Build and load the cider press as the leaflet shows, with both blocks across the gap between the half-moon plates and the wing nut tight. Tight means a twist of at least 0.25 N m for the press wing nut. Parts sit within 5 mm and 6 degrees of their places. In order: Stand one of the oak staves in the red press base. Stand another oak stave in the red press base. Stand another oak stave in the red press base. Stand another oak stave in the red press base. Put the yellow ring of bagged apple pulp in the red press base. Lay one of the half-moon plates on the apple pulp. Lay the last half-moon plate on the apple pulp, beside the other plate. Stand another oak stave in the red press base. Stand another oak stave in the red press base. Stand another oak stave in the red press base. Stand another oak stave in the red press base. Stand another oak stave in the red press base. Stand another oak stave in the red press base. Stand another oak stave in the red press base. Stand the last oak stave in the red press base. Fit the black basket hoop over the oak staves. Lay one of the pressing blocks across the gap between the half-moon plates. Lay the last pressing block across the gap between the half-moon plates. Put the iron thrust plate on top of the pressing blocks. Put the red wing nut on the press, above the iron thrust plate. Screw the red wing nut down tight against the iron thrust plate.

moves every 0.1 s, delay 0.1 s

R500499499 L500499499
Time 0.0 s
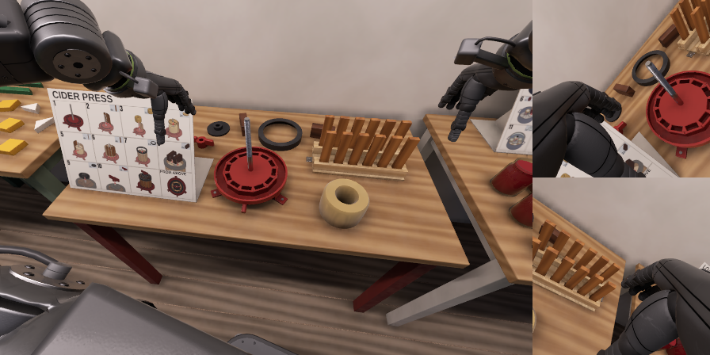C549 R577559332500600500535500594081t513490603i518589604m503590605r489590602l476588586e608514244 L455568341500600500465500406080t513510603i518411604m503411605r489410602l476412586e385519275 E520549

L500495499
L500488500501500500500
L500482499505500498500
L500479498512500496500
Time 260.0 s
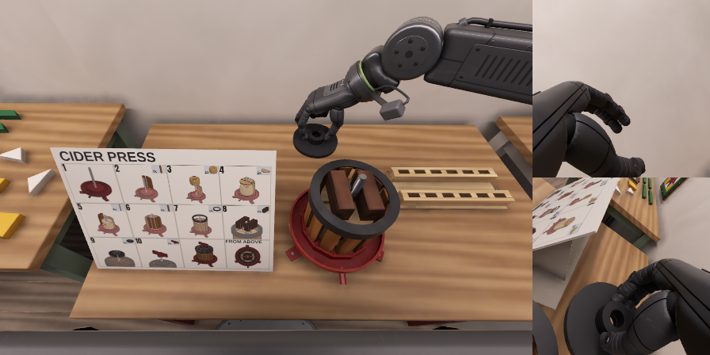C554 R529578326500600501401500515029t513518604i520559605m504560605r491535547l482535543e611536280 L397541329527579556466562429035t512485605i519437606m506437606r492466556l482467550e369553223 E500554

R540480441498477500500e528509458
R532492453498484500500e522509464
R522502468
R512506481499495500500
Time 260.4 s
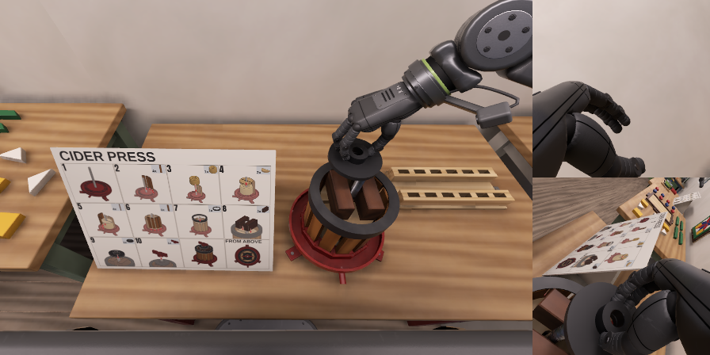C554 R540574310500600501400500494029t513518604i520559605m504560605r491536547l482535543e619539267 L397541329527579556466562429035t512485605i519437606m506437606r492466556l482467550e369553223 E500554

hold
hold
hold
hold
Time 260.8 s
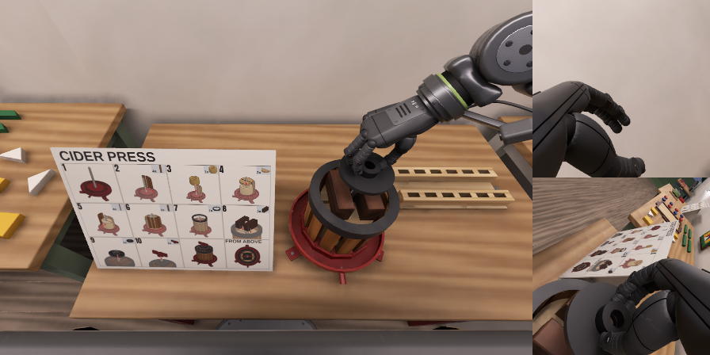C554 R541576308500600500400500492029t513518604i520559605m504560605r491536547l482535543e620540265 L397541329527579556466562429035t512485605i519437606m506437606r492466556l482467550e369553223 E500554

R501499499
R500501499499500499500
R500503499
R500505499
R500506499500500499500
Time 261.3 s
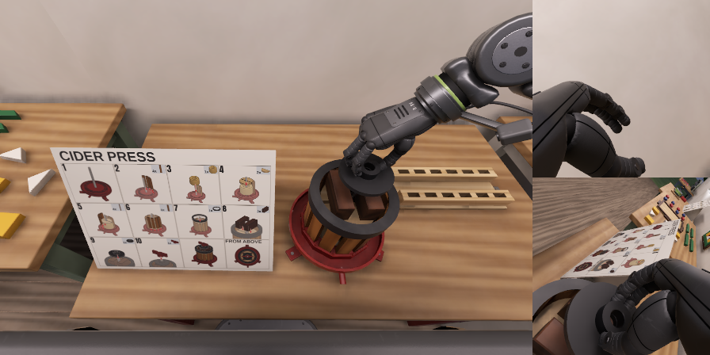C554 R541577308501600499400500492029t513518604i520559605m504560605r491536547l482535543e620540265 L397541329527579556466562429035t512485605i519437606m506437606r492466556l482467550e369553223 E500554

R500506499
R500505498
R500505498
R501506498
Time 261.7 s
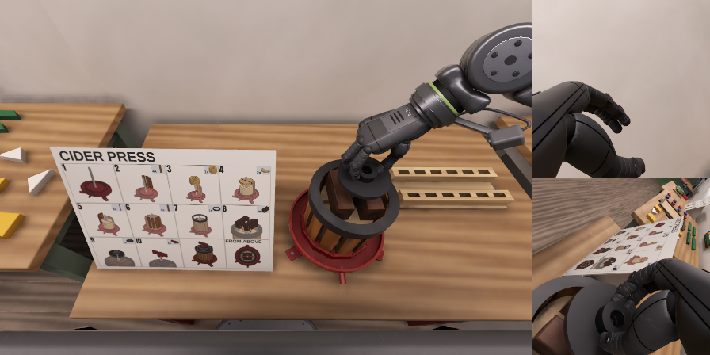C554 R541579308501600499400501492029t513518604i520559605m504560605r491536547l482535543e620541266 L397541329527579556466562429035t512485605i519437606m506437606r492466556l482467550e369553223 E500554

R501506499t500522493m501489496
R501506499
R500505499
R500505499
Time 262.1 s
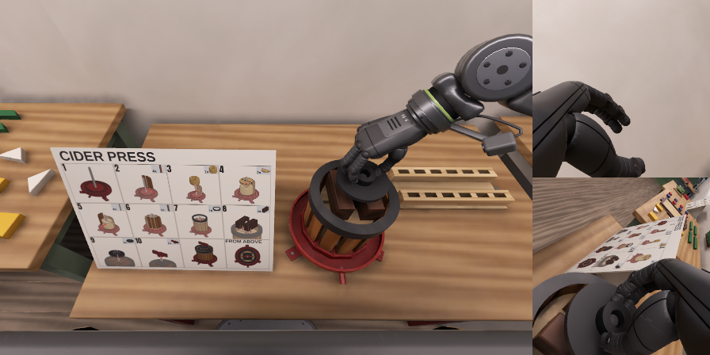C554 R541582308501600499400501492029t511518604i520559605m505560605r491536547l482535543e620541265 L397541329527579556466562429035t512485605i519437606m506437606r492466556l482467550e369553223 E500554

R500505499
R500506499
R501506499t503522494
R501506499
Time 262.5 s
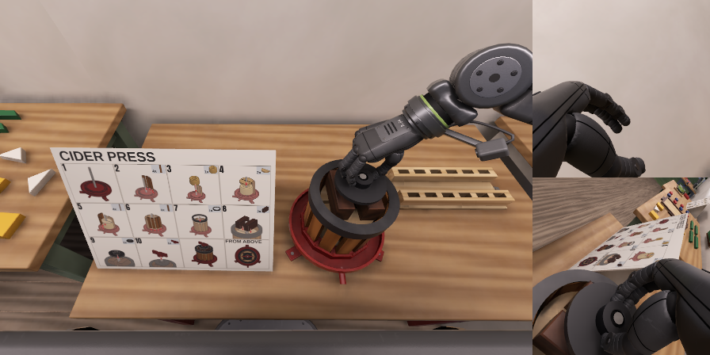C554 R541584308501600499400501492029t511518604i520559605m506560605r491536547l482535543e620542266 L397541329527579556466562429035t512485605i519437606m506437606r492466556l482467550e369553223 E500554

R501505498
R500507498t502517496i498492499m500492498
R500507498t500506499i499497499m500497499
R500506499t500499500i500501500m500501500
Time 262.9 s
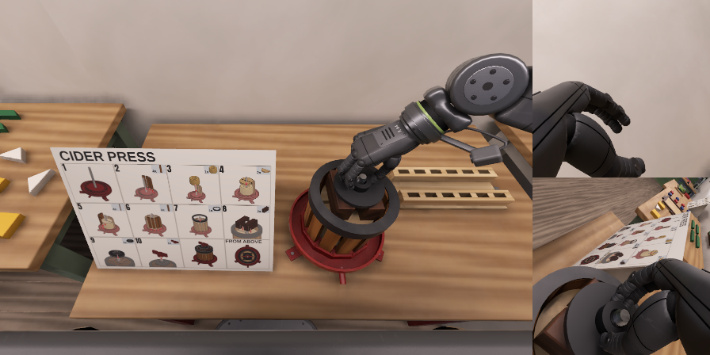C554 R541587308501600499400501492030t512518604i520560605m506560606r491536547l482535543e620543266 L397541329527579556466562429035t512485605i519437606m506437606r492466556l482467550e369553223 E500554

Rt500499500
Rt500499500i500502500m500502500
Rt500498500i500502500m500502500
Rt500495500i500505500m500505500r500500501l500500501 L501499499
R501500499t500494500i500506500m500506500r500499504l500499503
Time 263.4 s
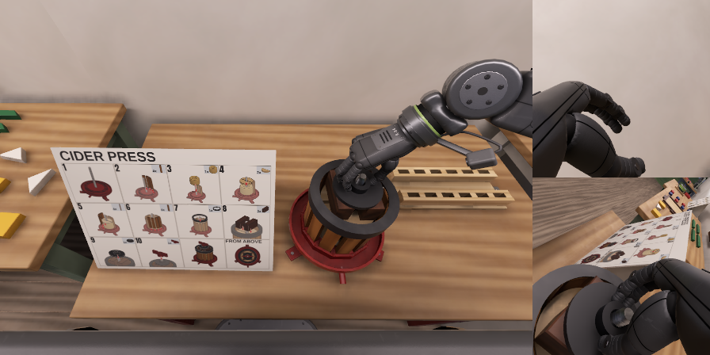C554 R541588308501600499400501492037t512514605i520563605m506564606r491536548l482535543e621543266 L397541329527579556466562429035t512485605i519437606m506437606r492466556l482467550e369553223 E500554

Rt501496500r500499503
Rt501499500r500499505l500499504
R501498499r500499504
R500491499r500499504l501499503
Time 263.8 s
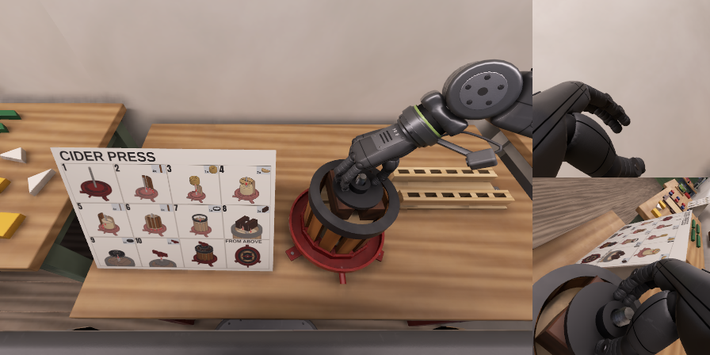C554 R541588308501600499400501492045t513510605i520568605m506568605r492534553l482533548e621543266 L397541329527579556466562429035t512485605i519437606m506437606r492466556l482467550e369553223 E500554

R500482499r500500502
R500471499
R501462499l500500501
R501455499e497483501
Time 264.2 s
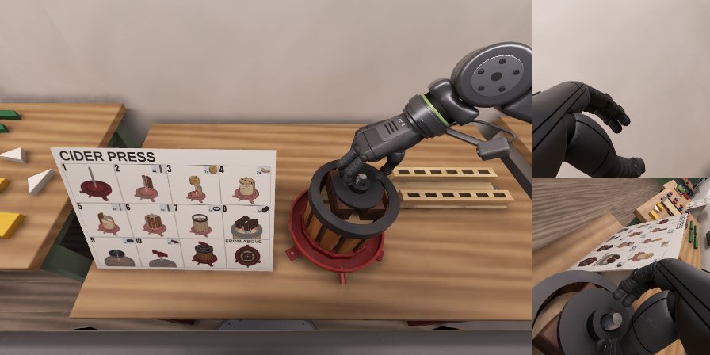C554 R541578308501600500400501492045t513510605i520568605m506568605r492534555l482533550e620541266 L397541329527579556466562429035t512485605i519437606m506437606r492466556l482467550e369553223 E500554

R501454498
R500461498
R500472498
R500484499
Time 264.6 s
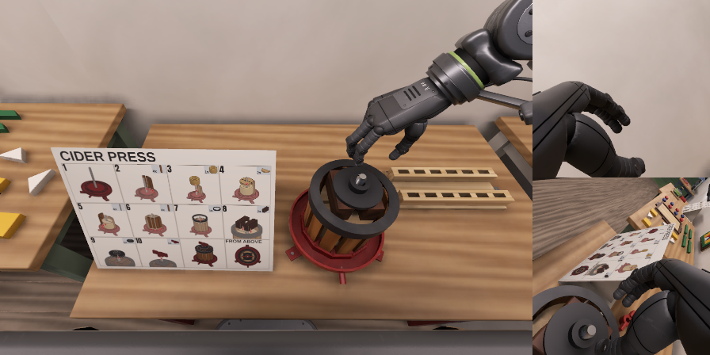C554 R541567308501600500400501492045t513510605i520568605m506568605r492534555l482533550e619537266 L397541329527579556466562429035t512485605i519437606m506437606r492466556l482467550e369553223 E500554

hold
R501497499
hold
hold
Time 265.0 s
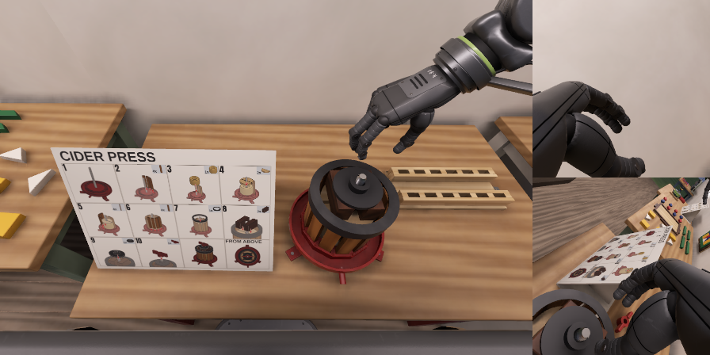C554 R541565308501600499400501492045t513510605i520568605m506568605r492534555l482533550e619536266 L397541329527579556466562429035t512485605i519437606m506437606r492466556l482467550e369553223 E500554

hold
B500499505
B499496517
B498492532
B498488547
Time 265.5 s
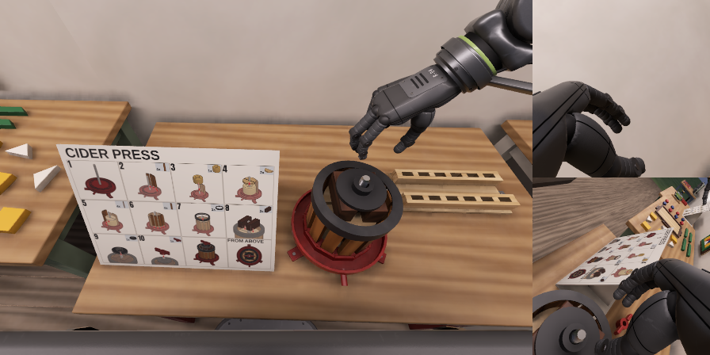C554 R541565308501600499400501492045t513510605i520568605m506568605r492534555l482533550e620536266 L397541329527579556466562429035t512485605i519437606m506437606r492466556l482467550e370553223 E500554

B498485559
B498484567
B498483570
B498483570
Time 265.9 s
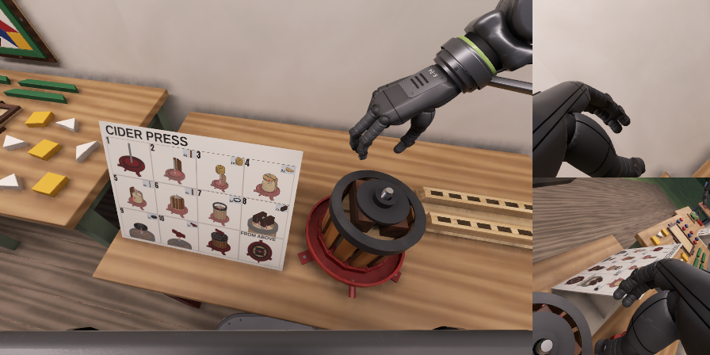C554 R541565308501600499400501492045t513510605i520568605m506568605r492534555l482533550e619536266 L397541329527579556466562429035t512485605i519437606m506437606r492466556l482467550e369553223 E500554

B497484565
B497487555
B498490542
B499493527
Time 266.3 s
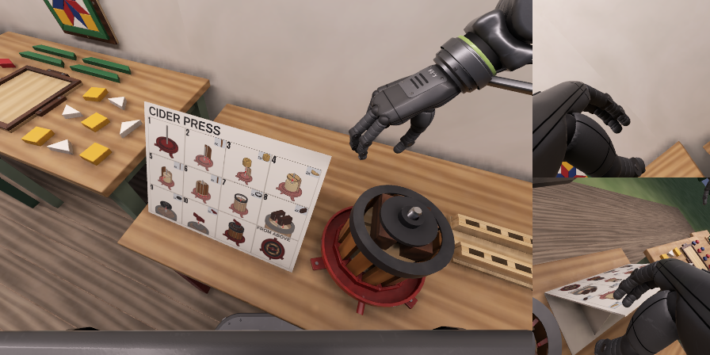C554 R541565308501600499400501492045t513510605i520568605m506568605r492534555l482533550e619536267 L397541329527579556466562429035t512485605i519437606m506437606r492466556l482467550e369553223 E500554

hold
hold
hold
hold
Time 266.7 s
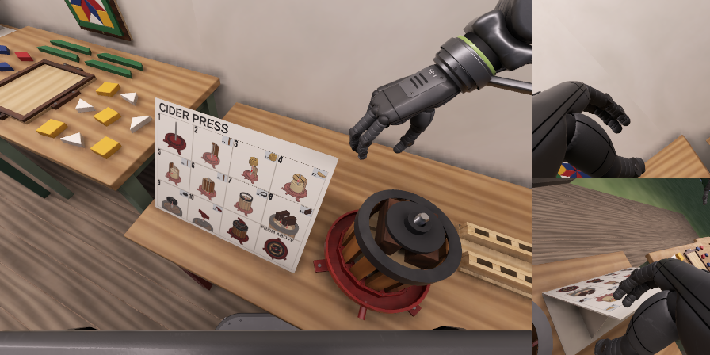C554 R541565308501600499400501492045t513510605i520568605m506568605r492534555l482533550e619536266 L397541329527579556466562429035t512485605i519437606m506437606r492466556l482467550e369553223 E500554

hold
hold
hold
R501500500
R505502507t500495500i500505500m500505500
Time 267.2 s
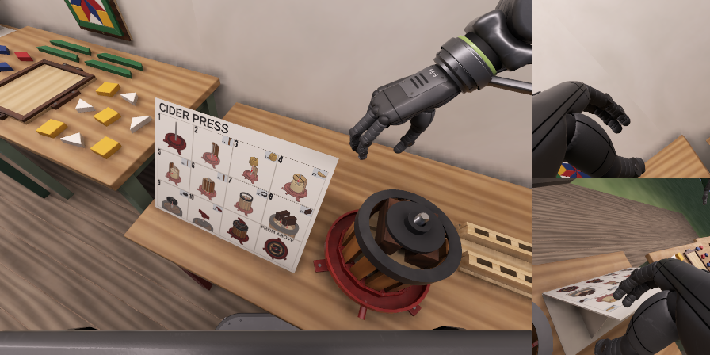C554 R541565308501600499400501492045t513510605i520568605m506569605r492534555l482533550e619536266 L397541329527579556466562429035t512485605i519437606m506437606r492466556l482467550e369553223 E500554

R509505517500498500500
R512513532500495500500
R512523544500492500500
R506537552501490500500
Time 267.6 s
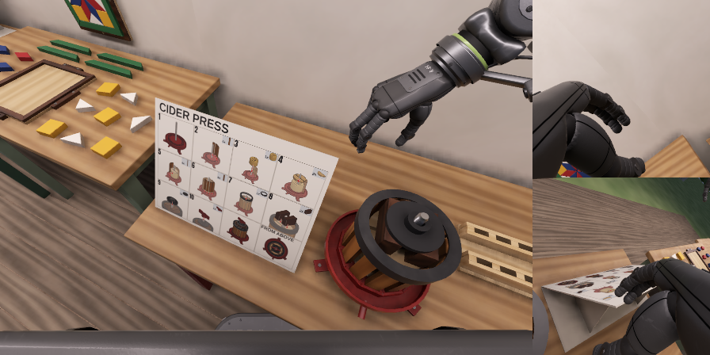C554 R545570319501600499401501486055t513506605i520573605m506573605r492534555l482533550e617537271 L397541329526579556466562429035t512485605i519437606m506437606r492466556l482467550e369553223 E500554

R499548555501489500500e476510540
R490558551501488500500e471513543
R483563546501487500500
R477568539502487500500
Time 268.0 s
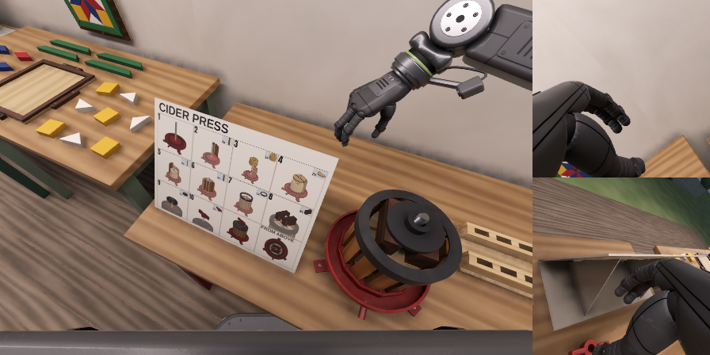C554 R541588336501600498404500472055t513506605i520573605m506573605r492534555l482533550e608541284 L397541329526579556466562429035t512485605i519437606m506437606r492466556l482467550e369553223 E500554

R474570533502487500500
R472573527502487501500e458533538
R472573521502487501500e458535532
R476570515502488501500e461534525
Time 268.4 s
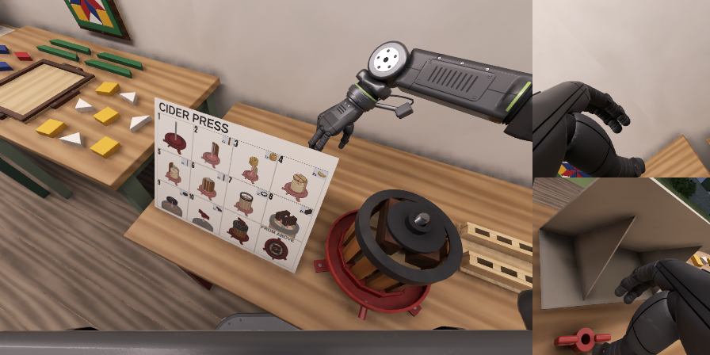C554 R534609344500600499408500460055t513506605i520573605m506573605r492534555l482533550e595552297 L397541329526579556466562429035t512485605i519437606m506437606r492466556l482467550e369553223 E500554

R481563509502491500500
R489550504501494500500
R495536501
R499520500
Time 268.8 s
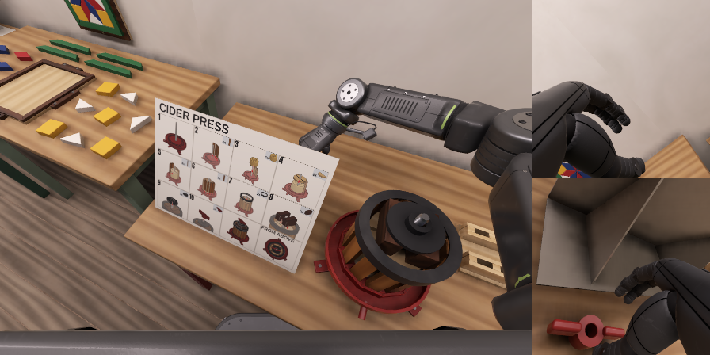C554 R529628347500600499412499452055t513506605i520573605m506573605r492534555l482533550e586562302 L397541329527579556466562429035t512485605i519437606m506437606r492466556l482467550e369553222 E500554

R501509499
hold
hold
hold
R501507499501501500500
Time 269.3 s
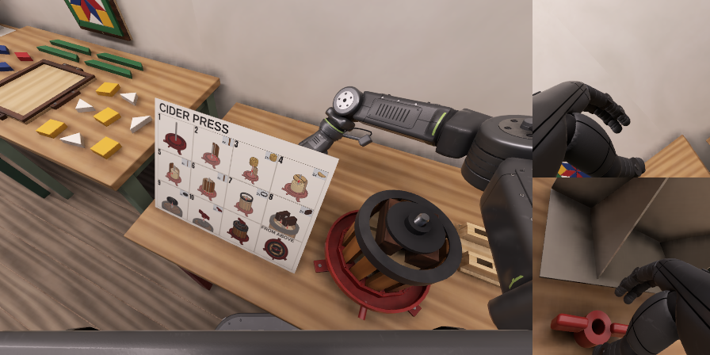C554 R529630347500600500412500452055t513506605i520573605m506573605r492534555l482533550e586563302 L397541329527579556466562429035t512485605i519437606m506437606r492466556l482467550e369553223 E500554

R501514499501502500500
R501521499
R500523499t500503500i500497500m500497500
R500521499t500505500i500495500m500495500
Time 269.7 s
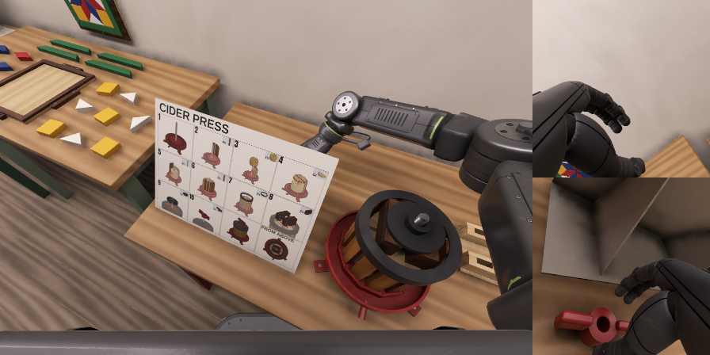C554 R529635347500600500411500454055t513506605i520573605m506573605r492534555l482533550e585566302 L397541329527579556466562429035t512485605i519437606m506437606r492466556l482467550e369553223 E500554

R500516499t500505500i500495500m500495500
R501510499t500505500i500495500m500495500e496503501
Rt500504500i500495500m500495500
Rt500504500i500495500m500494500
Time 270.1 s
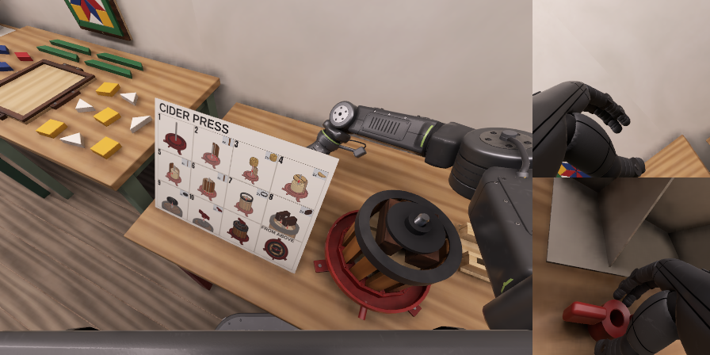C554 R528640347500600500411500454042t513512605i520566605m506567606r492534555l482533550e584568302 L397541329527579556466562429035t512485605i519437606m506437606r492466556l482467550e369553223 E500554

Rt500504500i500495500m500494500
Rt500504500i500495500m500494500
Rt500504500i500495500m500500499
Ri499498500m500497499
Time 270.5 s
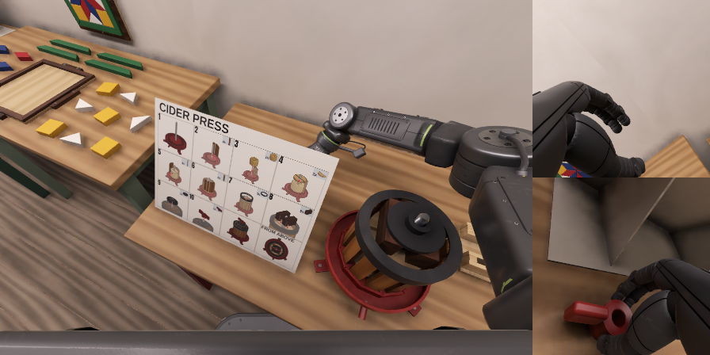C554 R529640347500600501411500454034t513515605i521561606m506562605r492534555l482533550e584568302 L397541329527579556466562429035t512485605i519437606m506437606r492466556l482467550e369553223 E500554

Rt501512498i499495499m499493498r500500498l500500498
Rt501515496i499493498m499491497l501500498
Rt501514497m500492498r500500497l501500498
Rt500515496i499492498m500491497l501500498
Rt500515497m500491498r500500498
Rr500500498l500500498
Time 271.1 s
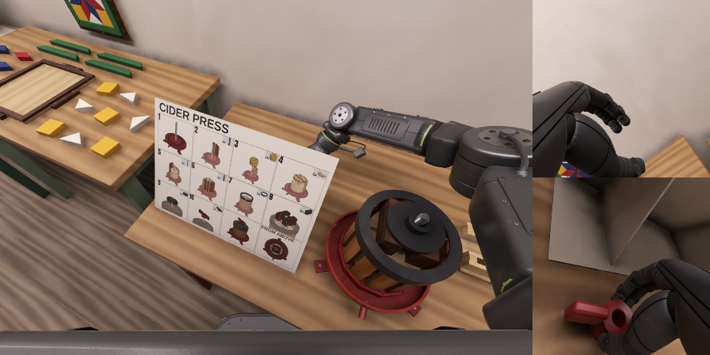C554 R529640347500600501411500454032t513516604i520560605m505561605r492534552l483533547e584568302 L397541329527579556466562429035t512485605i519437606m506437606r492466556l482467550e369553223 E500554

hold
R501494499r500500498l500500498
R501486499
R501474499500502500500r500500498l500501498
R501462499500504501500t501518496i499491498m500490497r500501498
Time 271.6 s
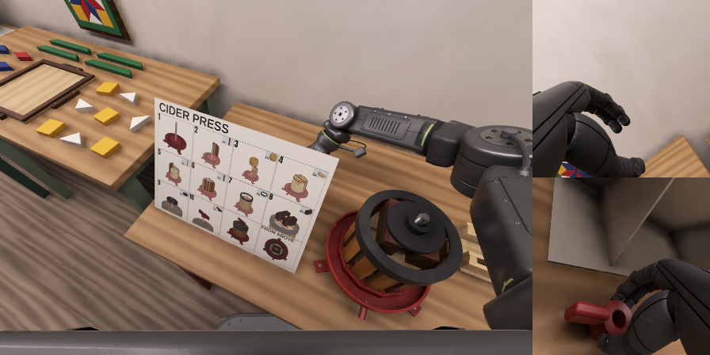C554 R529638347500600501411500454032t513516604i520560605m505561606r492534550l482533545e585566301 L397541329527579556466562429035t512485605i519437606m506437606r492466556l482467550e369553222 E500554

R501449499499508503500t501520495i499490498m500489496e517475496
R501436499499512505500t501522494m500488496l500501499e524470490
R502427499498516507500r500501499e526468488
R502421498498519508500e529468483
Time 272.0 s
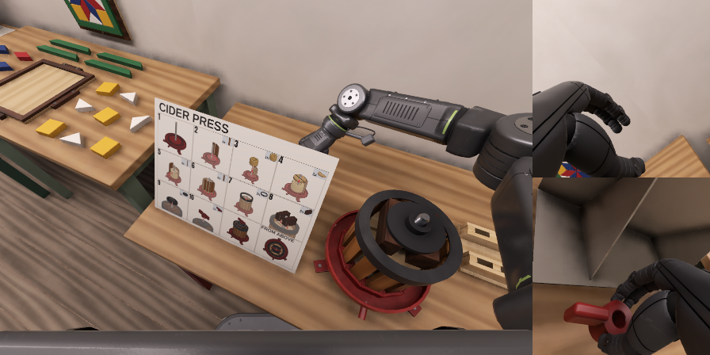C554 R528621347497600500407497463031t512516604i520559605m506561606r492534548l482534543e592557299 L397541329527579556466562429035t512485605i519437606m506437606r492466556l482467550e369553222 E500554

R502419498498520509500t502522494e526469481
R502418498499520509500e524470482
R502422498499519508500e521471481
R502429498500517508500e517474483
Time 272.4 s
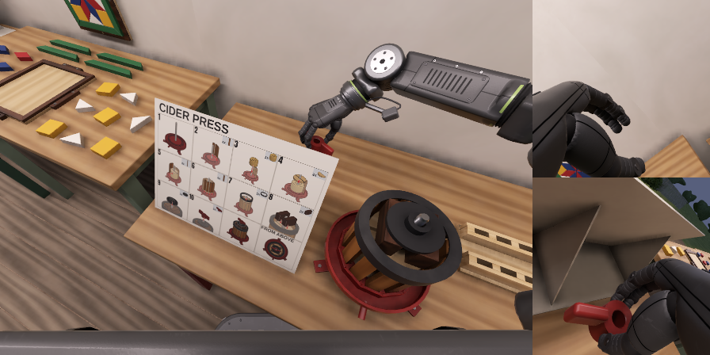C554 R529592347487599501402487487031t513517604i520560605m506561606r492535547l482535543e601547293 L397541329527579556466562429035t512485605i519437606m506437606r492466556l482467550e369553222 E500554

R502442498500513506500e511478487
R501456499500509504500
R501471499
hold
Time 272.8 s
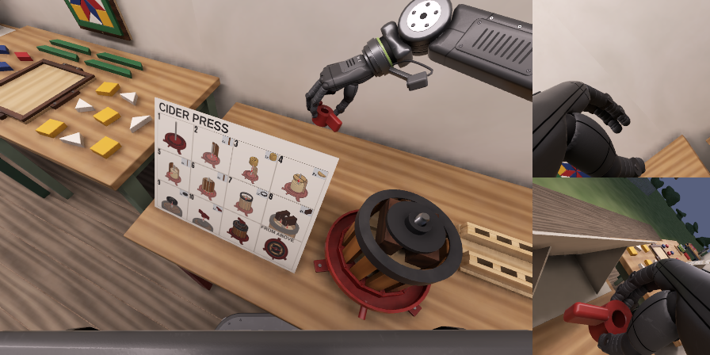C554 R529575347482598503402482499031t513517604i520560605m506561606r492535547l482535543e604540289 L397541329527579556466562429035t512485605i519437606m506437606r492466556l482467550e369553223 E500554

hold
R501497499500500501500
hold
hold
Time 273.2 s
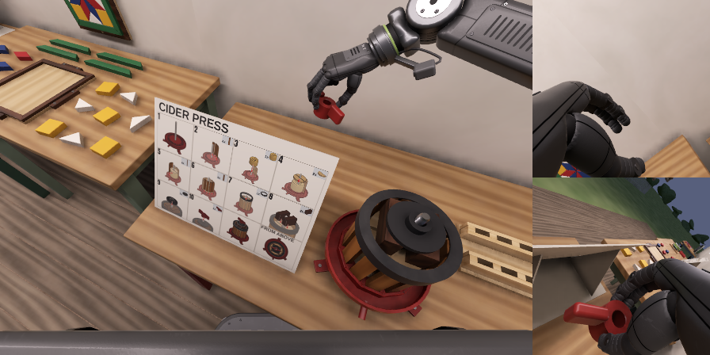C554 R529574347481598503402481500031t513517604i520560605m506561606r492535547l482535543e604540289 L397541329527579556466562429035t512485605i519437606m506437606r492466556l482467550e369553223 E500554

B500500499
B497501492
B492502478
B486503461
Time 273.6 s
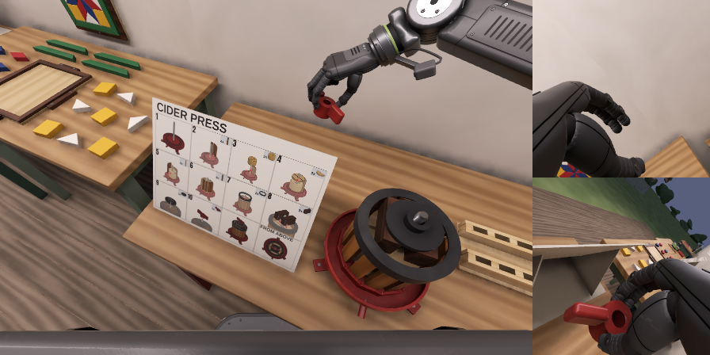C554 R529574346481598503402481500031t513517604i520560605m506561606r492535547l482535543e604540288 L397541329527579555466562429035t512485605i519437606m506437606r492466556l482467550e369553222 E500554

B481505447
B477506437
B475507431
B474507429
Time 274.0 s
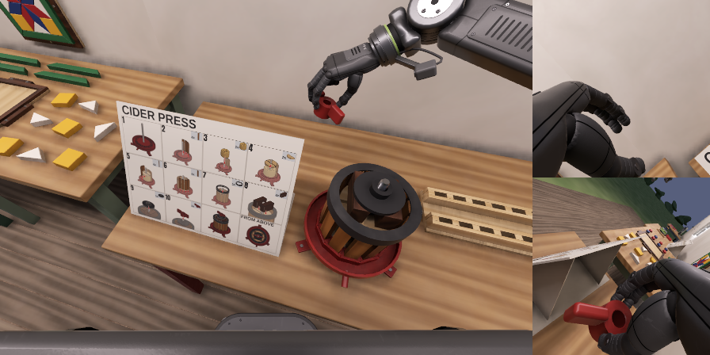C554 R529574347481598503402481500031t513517604i520560605m506561606r492535547l482535543e604540289 L397541329527579556466562429035t512485605i519437606m506437606r492466556l482467550e369553222 E500554

B475507431
B477506437
R500499499 B481505446
B485503459
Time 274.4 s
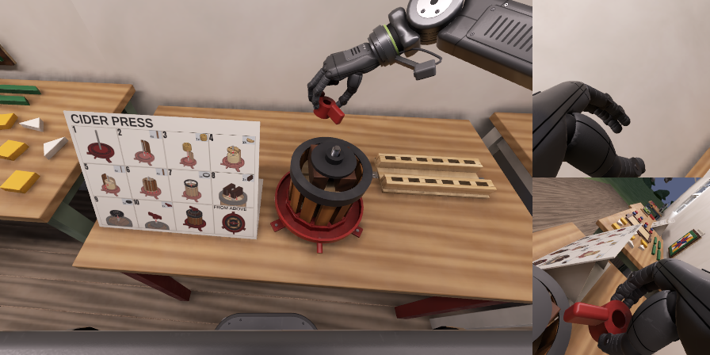C554 R529574347481598503402481500031t513517604i520560605m506561606r492535547l482535543e604540289 L397541329527579556466562429035t512485605i519437606m506437606r492466556l482467550e369553223 E500554

B491502475
hold
hold
hold
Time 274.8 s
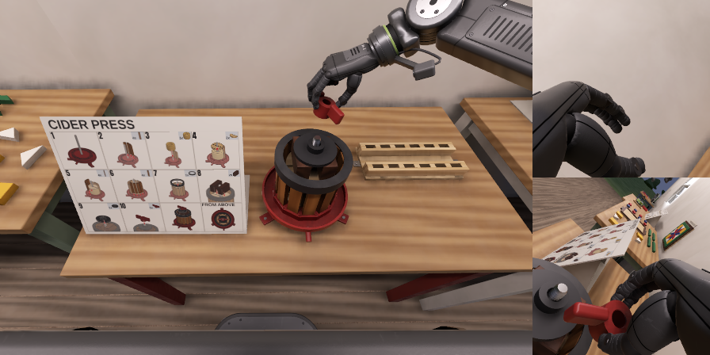C554 R529574347481598503402481500031t513517604i520560605m506561606r492535547l482535543e604540289 L397541330527579556466562429035t512485605i519437606m506437606r492466556l482467550e369553223 E500554

Rt503522494i498490497m499488496r499501500
hold
hold
hold
